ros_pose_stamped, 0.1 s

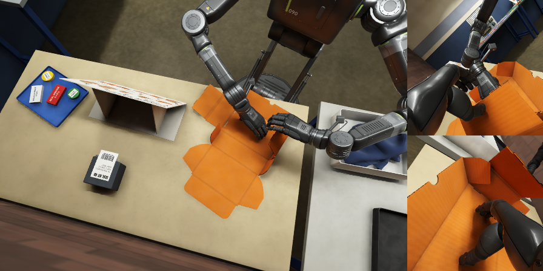R 436 44 815, 1 3 -100, 4 100 3, 96, tips 15 -11 122, 21 106 124, 4 106 125, -13 107 122, -28 104 102. L 452 129 965, 6 -50 -87, 8 87 -49, 41, tips 15 -19 124, 21 -76 125, 4 -75 125, -12 -76 122, -28 -77 110. Base. Camera 866 84 1818, -26 -19 -95, -54 84 -2
right_pose: {position: {x: 0.4364, y: 0.0436, z: 0.8152}, orientation: {x: 0.021, y: 1.000, z: 0.015, w: 0.006}}
right_gripper: {position: 0.0960}
right_thumb: {thumb_x: 0.0149, thumb_y: -0.0113, thumb_z: 0.1224}
right_index: {index_x: 0.0211, index_y: 0.1061, index_z: 0.1238}
right_middle: {middle_x: 0.0038, middle_y: 0.1062, middle_z: 0.1254}
right_ring: {ring_x: -0.0126, ring_y: 0.1070, ring_z: 0.1215}
right_little: {little_x: -0.0282, little_y: 0.1043, little_z: 0.1022}
left_pose: {position: {x: 0.4519, y: 0.1291, z: 0.9654}, orientation: {x: 0.031, y: 0.965, z: -0.257, w: 0.037}}
left_gripper: {position: 0.0413}
left_thumb: {thumb_x: 0.0155, thumb_y: -0.0190, thumb_z: 0.1238}
left_index: {index_x: 0.0211, index_y: -0.0755, index_z: 0.1255}
left_middle: {middle_x: 0.0038, middle_y: -0.0751, middle_z: 0.1253}
left_ring: {ring_x: -0.0121, ring_y: -0.0761, ring_z: 0.1219}
left_little: {little_x: -0.0280, little_y: -0.0774, little_z: 0.1095}
base: {forward: 0.0000, left: 0.0000, turn_left: 0.000}

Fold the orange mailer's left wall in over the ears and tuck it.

right_pose: {position: {x: 0.4338, y: 0.0392, z: 0.8026}, orientation: {x: 0.021, y: 1.000, z: 0.000, w: 0.001}}
right_gripper: {position: 0.0875}
right_thumb: {thumb_x: 0.0148, thumb_y: -0.0076, thumb_z: 0.1226}
right_index: {index_x: 0.0212, index_y: 0.1071, index_z: 0.1238}
right_middle: {middle_x: 0.0050, middle_y: 0.0947, middle_z: 0.1274}
right_ring: {ring_x: -0.0126, ring_y: 0.1072, ring_z: 0.1215}
right_little: {little_x: -0.0281, little_y: 0.1047, little_z: 0.1024}
left_pose: {position: {x: 0.4521, y: 0.1195, z: 0.9637}, orientation: {x: 0.031, y: 0.965, z: -0.259, w: 0.039}}
left_gripper: {position: 0.0396}
left_thumb: {thumb_x: 0.0156, thumb_y: -0.0200, thumb_z: 0.1237}
left_index: {index_x: 0.0212, index_y: -0.0753, index_z: 0.1255}
left_middle: {middle_x: 0.0038, middle_y: -0.0755, middle_z: 0.1253}
left_ring: {ring_x: -0.0121, ring_y: -0.0760, ring_z: 0.1218}
left_little: {little_x: -0.0279, little_y: -0.0773, little_z: 0.1095}
base: {forward: 0.0000, left: 0.0001, turn_left: 0.000}
